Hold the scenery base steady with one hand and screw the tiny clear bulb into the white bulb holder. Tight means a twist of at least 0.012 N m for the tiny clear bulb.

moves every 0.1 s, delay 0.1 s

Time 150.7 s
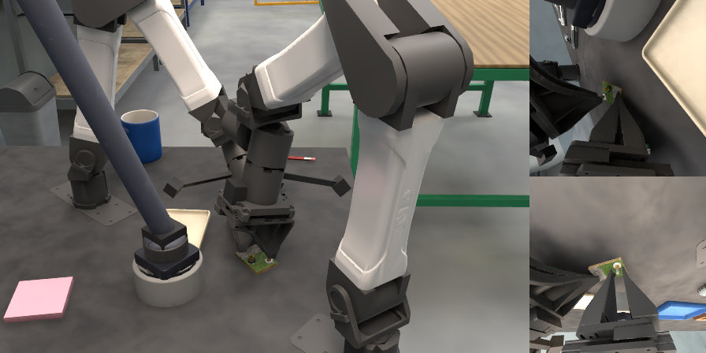C529 R497622409476596488559504420016 L491625416527556421482583553000

R499500501501477500500
hold
hold
R501499501500500499500
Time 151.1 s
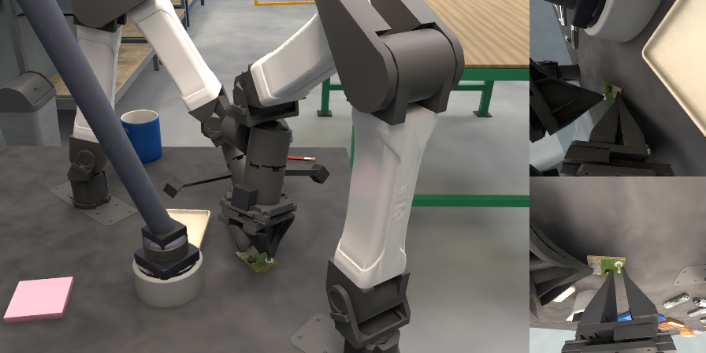C529 R497622409480596482579505439016 L491625416527556421482583553000

hold
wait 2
R501500501500513500490
R502500502499528500500
R501499501499541501500
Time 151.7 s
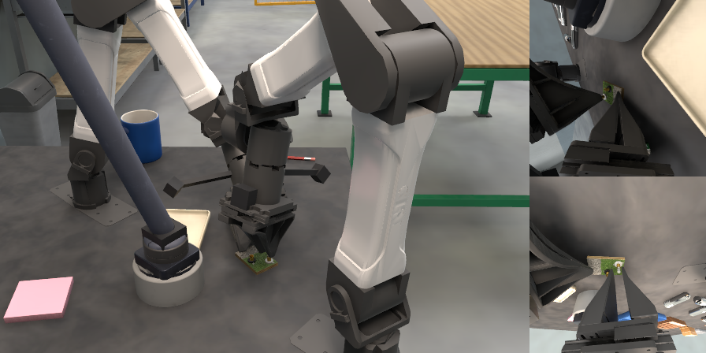C529 R497621409479596484571504430004 L491625416527556421482583553000

R502499501499549501500
R503500501499553501500
R503500500499554502497
R503500500499554501500
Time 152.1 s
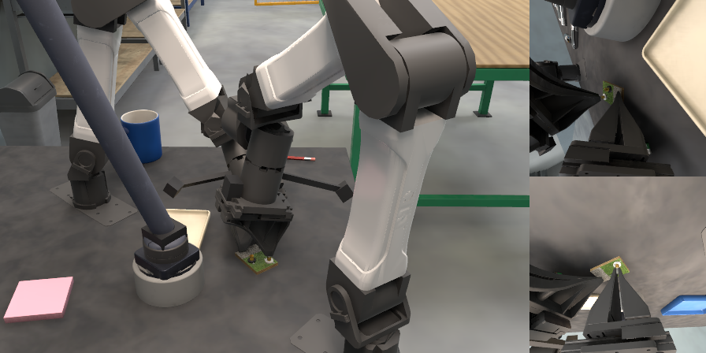C529 R497621410471596500512503401004 L491625416527556421482583553000

R503500500498555501500
R504501500497555500508
R504501499498555500500
R505501499498554500500
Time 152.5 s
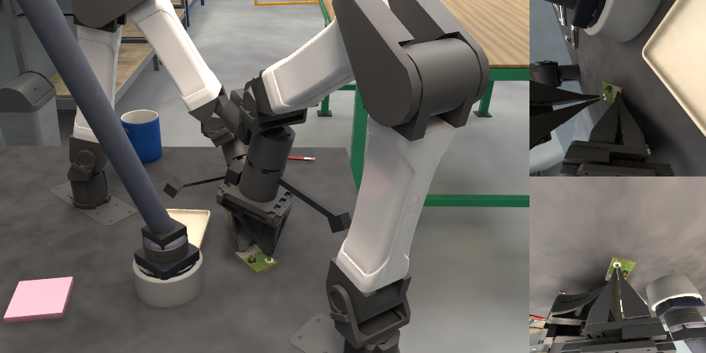C529 R496621410475595518440499420004 L491625416527556421482583553000

R505501498498554500500
R504501498498554500500
R504501497498555500500
R504501497497554500500
